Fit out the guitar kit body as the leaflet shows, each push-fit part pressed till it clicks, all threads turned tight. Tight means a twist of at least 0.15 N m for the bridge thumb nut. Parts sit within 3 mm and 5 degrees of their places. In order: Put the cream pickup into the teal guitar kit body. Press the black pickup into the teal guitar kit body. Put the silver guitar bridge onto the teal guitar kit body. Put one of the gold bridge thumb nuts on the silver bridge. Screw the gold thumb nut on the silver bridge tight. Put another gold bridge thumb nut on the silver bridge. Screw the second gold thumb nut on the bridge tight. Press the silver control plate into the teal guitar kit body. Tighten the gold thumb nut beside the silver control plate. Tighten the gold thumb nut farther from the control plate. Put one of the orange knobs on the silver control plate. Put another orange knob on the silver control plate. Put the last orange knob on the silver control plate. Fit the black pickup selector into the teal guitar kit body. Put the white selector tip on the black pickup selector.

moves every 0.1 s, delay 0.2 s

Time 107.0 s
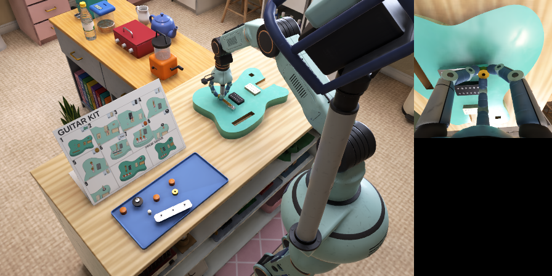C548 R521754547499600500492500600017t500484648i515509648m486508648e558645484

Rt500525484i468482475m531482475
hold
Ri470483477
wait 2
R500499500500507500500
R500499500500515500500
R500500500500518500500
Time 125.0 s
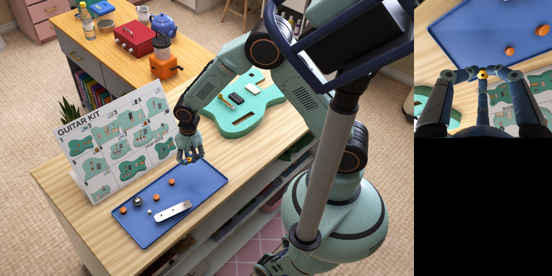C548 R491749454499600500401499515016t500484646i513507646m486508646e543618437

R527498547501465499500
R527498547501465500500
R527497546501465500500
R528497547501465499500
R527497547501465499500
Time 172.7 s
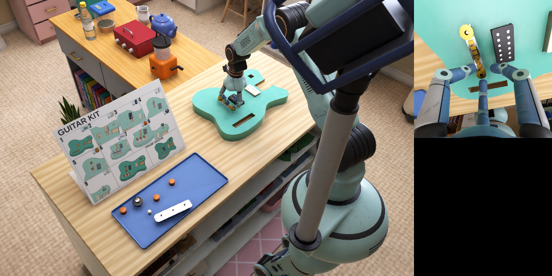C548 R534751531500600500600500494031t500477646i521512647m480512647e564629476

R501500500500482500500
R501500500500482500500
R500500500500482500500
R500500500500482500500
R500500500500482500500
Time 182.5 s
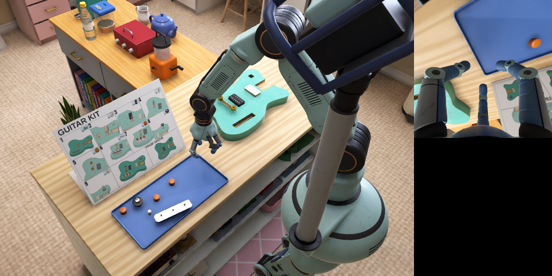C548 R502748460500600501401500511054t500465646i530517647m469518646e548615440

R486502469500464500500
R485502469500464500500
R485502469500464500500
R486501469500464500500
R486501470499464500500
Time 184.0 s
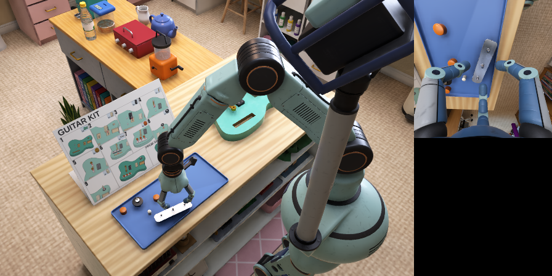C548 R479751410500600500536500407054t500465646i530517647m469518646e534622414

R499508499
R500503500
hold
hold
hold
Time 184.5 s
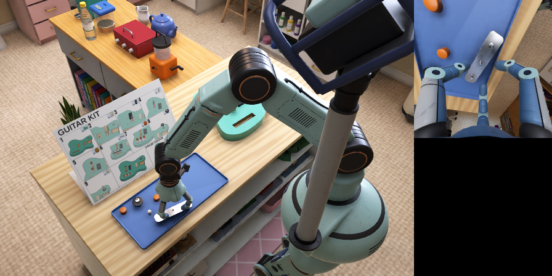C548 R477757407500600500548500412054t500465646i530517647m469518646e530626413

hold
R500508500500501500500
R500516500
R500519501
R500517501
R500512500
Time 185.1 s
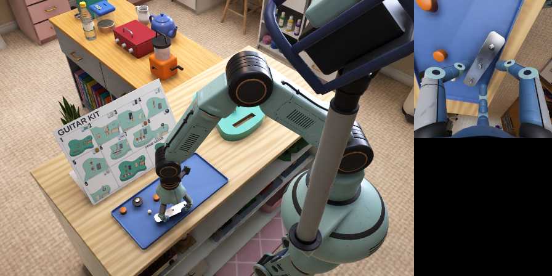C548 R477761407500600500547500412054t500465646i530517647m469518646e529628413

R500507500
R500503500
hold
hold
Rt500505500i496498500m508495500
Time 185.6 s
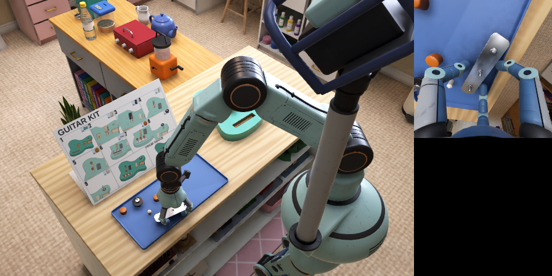C548 R477766407500600500547500412054t500465646i530517647m469518646e526632413

hold
Rt500505500i496498500m504498500
Rt500502500i496498500m503498500
Rt500501500i498499500m500499500
Rt500504498i496497498m505496498
Rt500508497i492495496m510494496
Rt500511497i489493496m513492495
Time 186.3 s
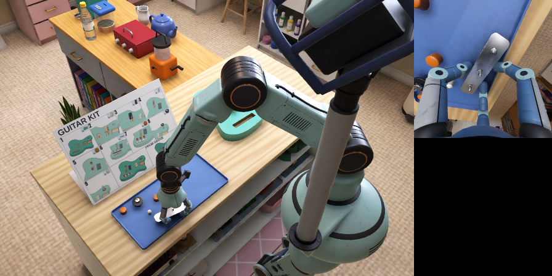C548 R477766407500600500547500412043t500469647i525515647m475515647e526632413

Rm509493496
Rt500511497i494493498
Ri497493498m503493498
Ri498493498m502492498
hold
R500498500i499492498
R500494500
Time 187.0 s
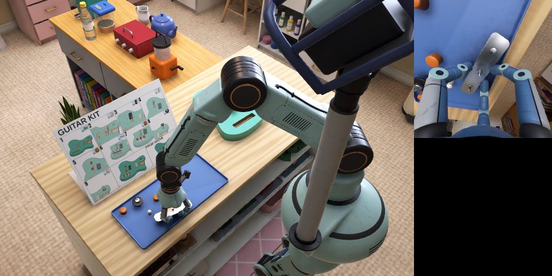C548 R477766407500600500547500412034t500470647i519513645m482513644e526632413

R500486500m501491498
R500476500t500511496i494495497m506494497
R503466504500504500500
R508460512500510500500
R515466525500518500500
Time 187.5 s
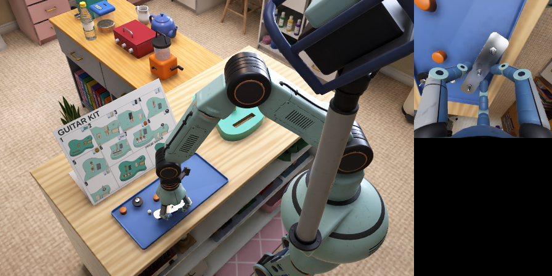C548 R477760407500600500547500412034t500469647i519513645m482512644e529628413

R522481537500527499500
R525493544500533499500
R527497546500534499500
R527498546500534499500
R528497546500535499500
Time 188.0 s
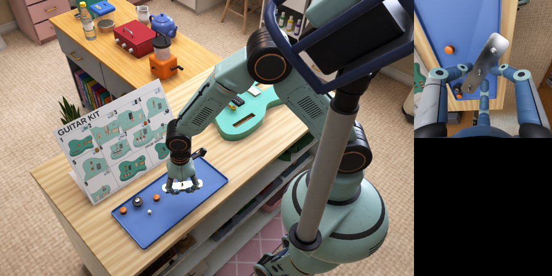C548 R486746422500600499509500400033t500470646i518513644m484513644e540616421

R528497546500535499500
R527498546500534499500
R526498546500534498500
R527498545501534498500
R527498545501534499500
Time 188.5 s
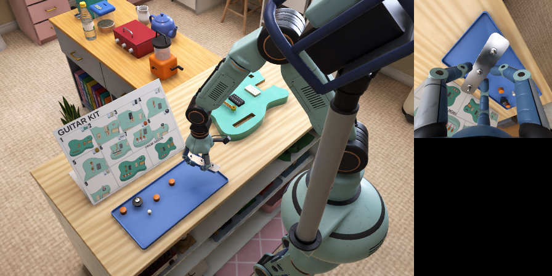C548 R501745447500600498447499415032t500470646i518513644m484513644e549612434

R527497545501534499500
R527497546501534499500
R527498546501534499500
R527498546500535498500
R527497546500535498500
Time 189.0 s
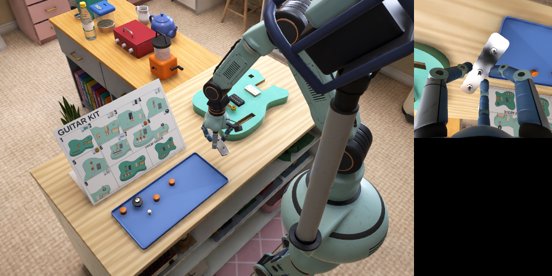C548 R515744472501600498406500465032t500470646i518513644m484513644e557611445

R527498547501534499500
R527498546501534499500
R527498546501535498500i496493498m504492498
R527498545501534498500
R526504544501532498500
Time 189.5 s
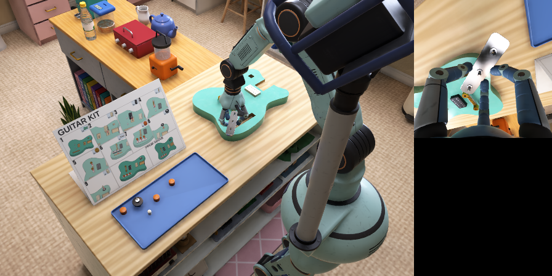C548 R530743498501600497405502530032t500470646i517513644m484513644e564613457

R524513540501530499500i496494498m505494497
R517520529501522499500
R508523514501510499500
R502520504
R500512500501500500500
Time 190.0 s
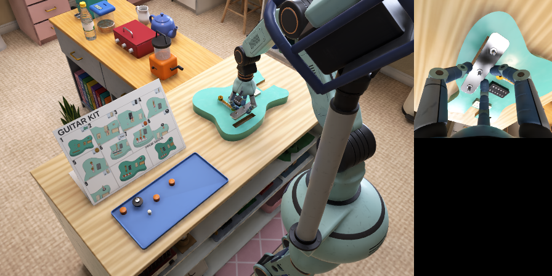C548 R543747519502600497435504576032t500470647i517513644m484513644e569620470

R500505499
R500502499
hold
Rm503493497
hold
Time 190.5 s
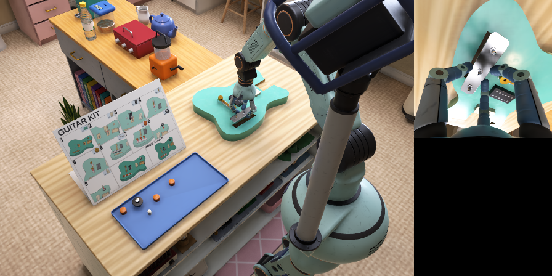C548 R543754520502600497437503578032t500470646i517513644m485513644e567624473

hold
R501500496499500500500
R503500492498500501500
R502502494
R501504497499500500500
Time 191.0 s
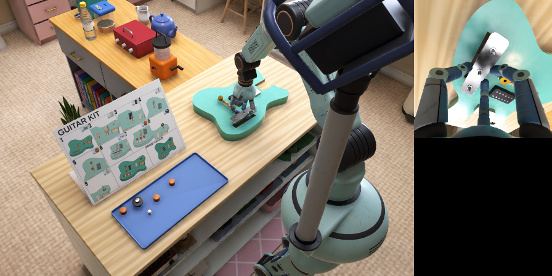C548 R543754520502600497437504578032t500470647i517513644m485513644e568624473

R500504499
R500503500
Ri496494497m502493498
hold
hold
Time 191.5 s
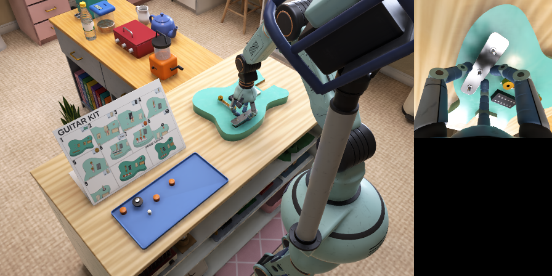C548 R544756518502600495437505577032t500470647i517513644m485513644e567624474

Ri497495498m504494498
hold
hold
R499501500499499500500
hold
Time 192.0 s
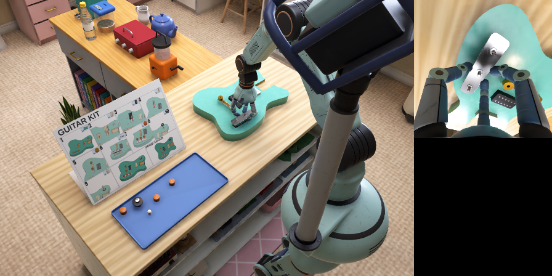C548 R544756518502600495437505578032t500470647i517513644m484513644e567625474

R500502501499499500500
R500503501
R500505500
R500505500
R500503500
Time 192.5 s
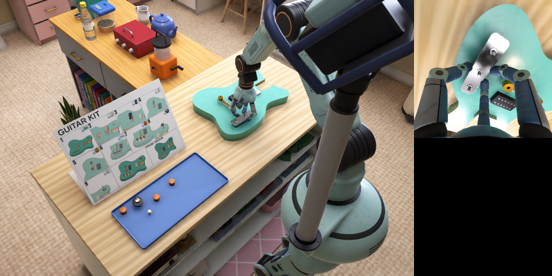C548 R544757518502600494436506577032t500470647i517513644m484513644e567626475

R500501500
hold
hold
R500501500t500505499i499497499m502497499
Rt500499500i499500500m501500500
Rt500498500i502501500m498501500
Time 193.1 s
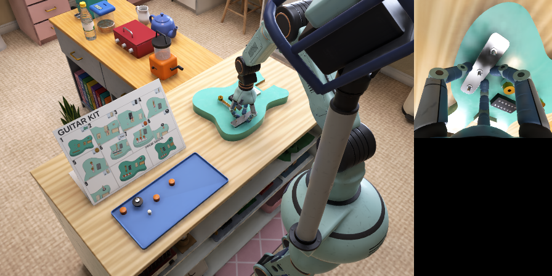C548 R544758518502600494436506577032t500470647i517513644m484513644e567627475

R500498500t500496499i504502500m496502500
R500497500
R500496499501500500500t500499500i507502501m492503501
R501497496504500501500t500501501i507501502m492502502
R502498494506500502500i506501502m493501502
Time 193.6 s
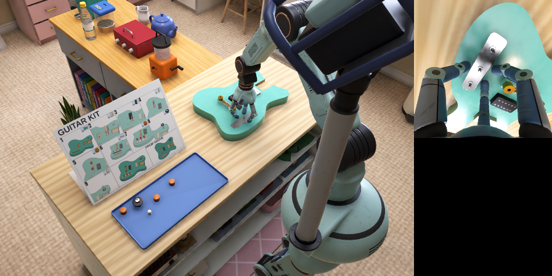C548 R544758518502600494436506577040t500465646i520515644m481515644e567626475

R502498495t500501500i504501501m495500501
R501499498501500501500
Ri502500501
hold
hold
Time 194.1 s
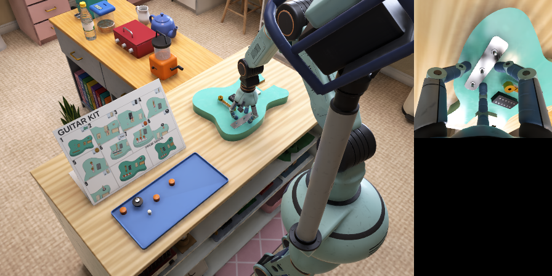C548 R544757516500600500436500577049t500467647i527517646m472516646e568623473

Rt500506500i495497500m504497500
Rt500512500i489494500m509494501
Rt500512500i489494500m509494501
Rt500511500i489494500m510494500
Rt500505498i493496497m507496497
Rt500517492i479488488m521488488
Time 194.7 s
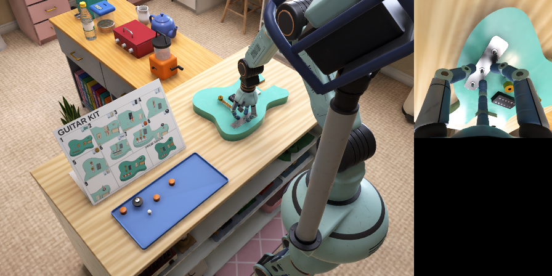C548 R544757516499600500436500577028t500479647i519511647m480511647e568623473

Rt500504498i494496497m506497497
Rt500512495i485491492m515492492
Rt500508496i489494493m511494494
Rt500506498i492496496m508496497
R500501500t500500501i498500500m502500500
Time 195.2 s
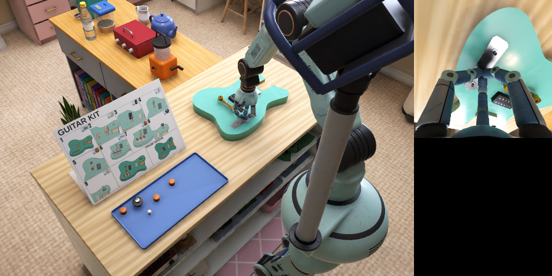C548 R544757516500600500436500577000t500491642i505502641m493503641e568623473

R500503500t500497502i502502502m498502502
R500506500t500498502i501502502m498503502
R500509500m498502502
R500511501i501501502m500500501
R500510500i501499501m499499501
R500512501t500499501i501500501m499500501
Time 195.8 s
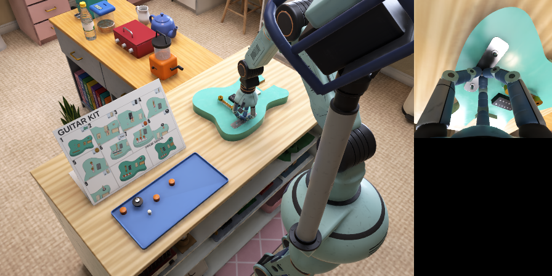C548 R544758516500600500436500577003t500489644i507504644m492505644e567624473

R499512501m498501501
Rt500498502i502501501
R499507502i503501502m497502502
R499502502t500497502
R499499502m496502502
R500498501i502502501
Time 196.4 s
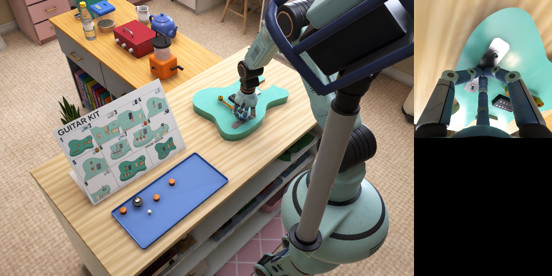C548 R545759516500600500436500577003t500489644i508505644m492505644e567625474

R500498500t500499501
Rt500497501i504503501m498501501
Rt500498501i504502501m498501501
hold
hold
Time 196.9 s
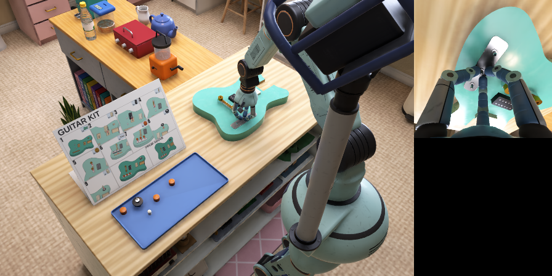C548 R544758516499600500436500577011t500486646i511507646m488507646e567624473

R501496500t500492500i507504500m493504500
R500491501
R497483503500497500500t500494500
R494479507500492500500
R490486512500487500500
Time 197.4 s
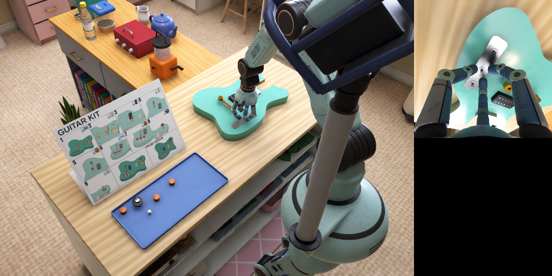C548 R544756517499600500436500577026t500478647i518510646m482510646e568623472

R487495516500484500500
R486500518500482499500
R486500518500482500500
R488500514500486500500
R491501510501490500500
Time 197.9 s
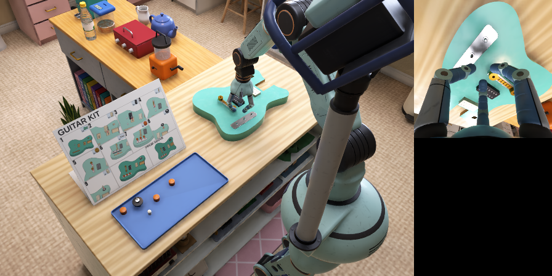C548 R539750523500600500419500559031t500477647i520512647m480512647e567623472

R495500506501493500500
R497500503500496500500
hold
hold
R500500501
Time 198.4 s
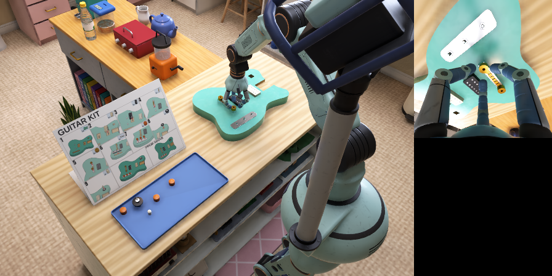C548 R535750528500600500410500543031t500477647i520512647m480512647e565626474

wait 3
R500504500
R500508500
R500509501
R500508500
R500507500
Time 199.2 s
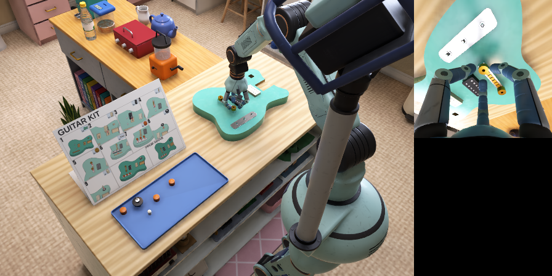C548 R535752528500600500410500543031t500477647i520512647m480512647e565628475

R500505500
hold
hold
hold
Rt500505500i496497500m504498500
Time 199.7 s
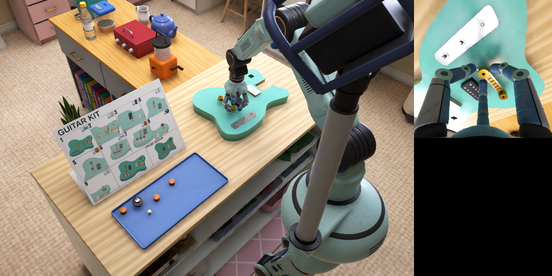C548 R535755529500600500410500543031t500477647i520512647m480512647e564630476

hold
Rt500505500i496497500m504498500
Rt500505500i495498500m504497500
Rt500505500i499500500m504497500
Rt500505500m504497500
Rt500502499i497498499m502499499
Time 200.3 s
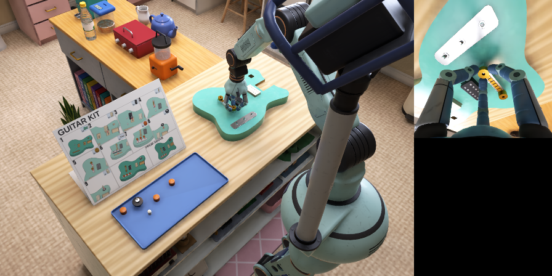C548 R534755529500600500410500543019t500483647i516509647m485509647e564629476

R500501500t500510494i485491492m513493492
Rt500518490i476486485m521488485
Rt500518490i476486485m522487486
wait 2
R500500500500507501500m521488486
R500500500500515501500
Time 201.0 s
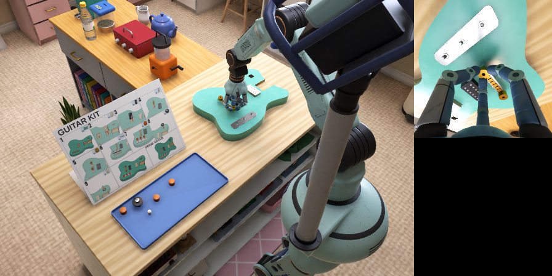C548 R535755529500600500410500543015t500486646i515509646m487507646e564630477

R500500500500519500500
R500500500500519500500
R500500499500518500500
R500499499500516500500t500520489i473488483m521483485
R499499499500516500500t500522487i469488480m523481482
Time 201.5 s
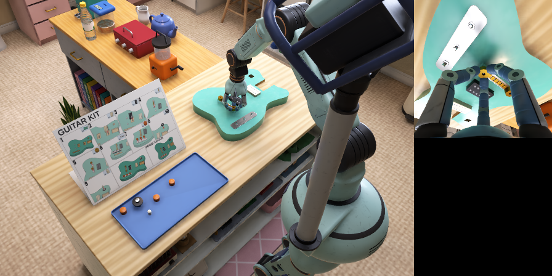C548 R535755529499600500423500564015t500485646i516506646m489510645e564629477

R499500499500515500500t500524485i466488477m525479479
R499500499500510500500m524479479
Ri465490477
Rm523480480
hold
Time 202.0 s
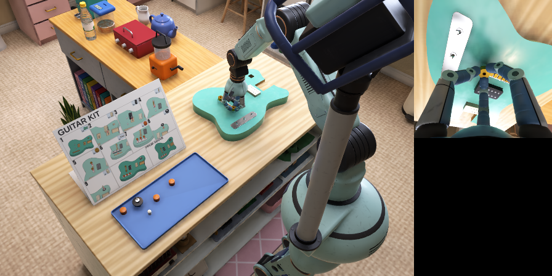C548 R535755529500600500443500582014t500486646i518504646m490508645e564629477

R498499500500501500500
R498499500500506500500t501523486i464491477
R498499500500511500500
R498499500500514500500t501523486i463492477
R498499500500514501500
R497499500500513501500t501523486i462494476m522479480
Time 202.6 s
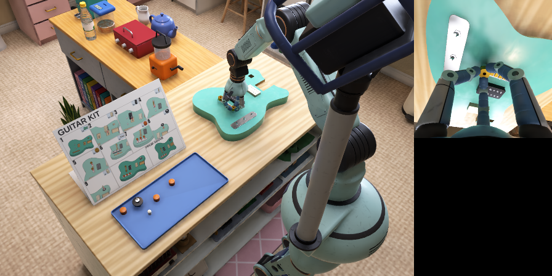C548 R535755529500600500450500587014t500487646i518504646m490508645e564629477

R498500500500512500500
R499500501500508500500t501523486i463496476m523477478
Rt501522486i464498477m524476478
Rt501522487m524475478
Rt501522487i464499478
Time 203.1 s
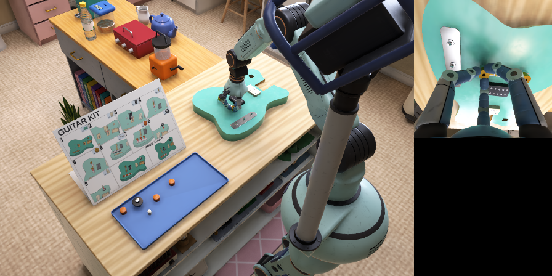C548 R534755528500600500469500595013t500487645i515502645m488510646e564629476

R500499502500498500500t501517490i470497483m521482484
R500499502500489500500t500506497i490498496m507492496
R500500502501479500500t500499500i501500500m499500500
R500500502501473500500t500497500i503502500m498502500
R501500501500472500500t500496500i504503500m497504500
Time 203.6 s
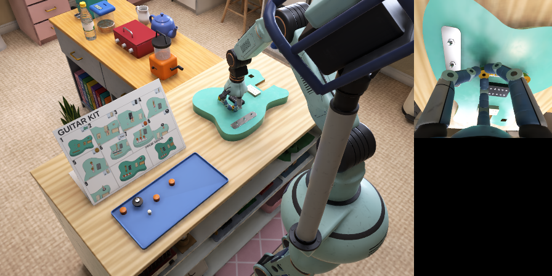C548 R534755528500600500463500593014t500486646i516503646m488510646e564629476

R501500501500472500500t500494500i504506500m494504500
R500500500500473500500t500493500i504507500m494501500
R500500500500473500500t500496500i501506500
R500500500500474500500i500503500
R500500500500484500500
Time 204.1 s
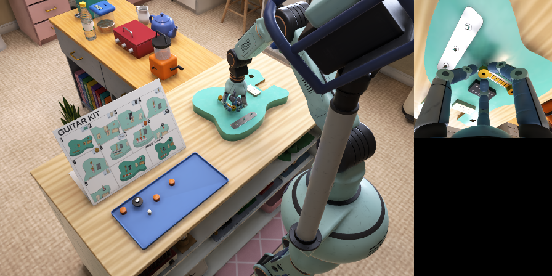C548 R535755529499600500423499564028t500478646i521508646m482513646e564629476

Rm500499500
hold
hold
Rt500504500i496498500m503498500
hold
Rt500504500i496498500m503498500
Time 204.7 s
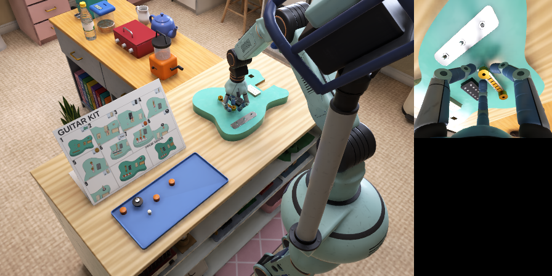C548 R535755528499600500410499543031t500477646i521511646m480512646e564629477

Rt500504500i496498500m503498500
Rt500504500i496498500m503498500
Rt500504500i500501500m503498500
Rt500504501m503498501
Rt500500499i498499499m501500500
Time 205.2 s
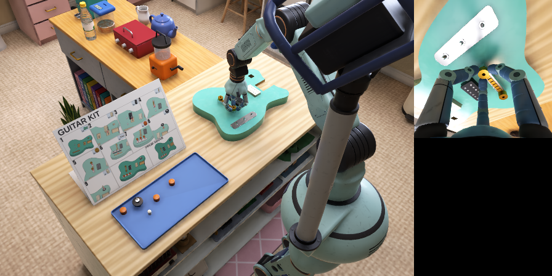C548 R535755528499600500410499543019t500484646i517509647m484509646e564629476

Rt500510494i483490491m514492492
Rt500518489i473484483m524486483
Rt500519490i474485483m524486483
Rt500519490i474486483m524486483
Rt500519489i474486482m525486482
Ri473486482
Rt500519489i472486481m526485481
R500499501500503500500t500520488i471486480m527485480
R500499501500510500500m528484479
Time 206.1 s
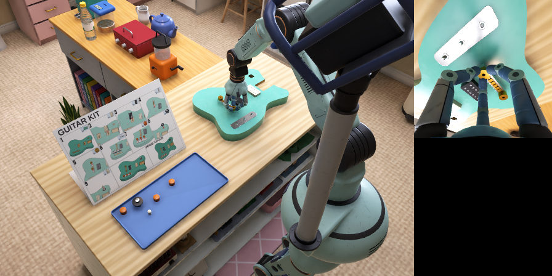C548 R535755528499600500410499543015t500486645i515507646m486508646e564629477

R500499501500515500500t500522486i469485477m529483477
R500499500500516500500t500525484i466484474m531481474
R500499500500516500500i465484473
R500499500500515500500m529479474
R500499500500514500500
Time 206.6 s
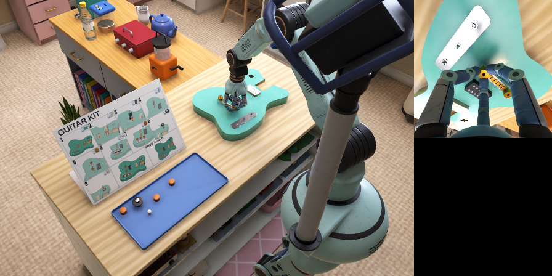C548 R535755529499600500419500559014t500486645i516506646m488509645e564630477

R500499499500514500500
R499499499500511500500i463487473m527478475
hold
hold
R499499500501506500500i462489473m527481476
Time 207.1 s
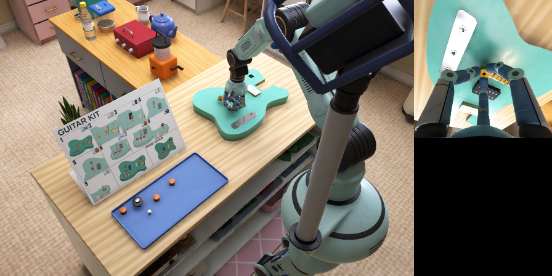C548 R535755529500600500437500577013t500487645i517504646m489507644e564630477

R499499500500512500500
R498499499500515500500
R498499500500514500500t501525484i460491473m526481477
R498499500500513500500
R498499500500513500500t501524484i459493472m524478477
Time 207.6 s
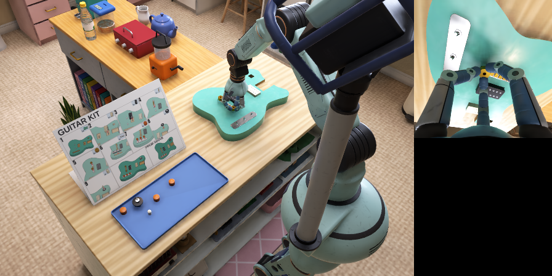C548 R535755529500600500449500586013t500487645i518503646m490508644e564629477

R498499500500512500500
R498499500501510500500
Rt501524484i459495472m524475476
R500499502500502501500t501524485i460497473m525474475
Rt501524485m526473475
